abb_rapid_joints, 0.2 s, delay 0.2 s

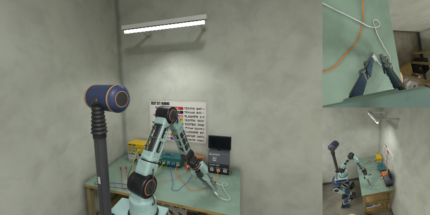R joints 18 28 0 123 -86 25 53, 482 -271 795, 26 -53 -81, 7 -83 56, 27. Torso joints 235. Base. Camera -753 -421 1510, 92 37 -15, 37 -93 -3
MoveAbsJ [18.3,28.0,0.1,123.1,-86.2,24.7,52.7], vmax, fine, tool0;
g_MoveTo 26.7;
Set_torso [235.1];
Set_base [0.0,0.0,0.0];

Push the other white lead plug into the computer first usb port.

MoveAbsJ [47.3,27.8,20.8,115.9,-41.6,20.6,-0.9], vmax, fine, tool0;
g_MoveTo 28.8;
Set_base [0.1,0.0,0.0];
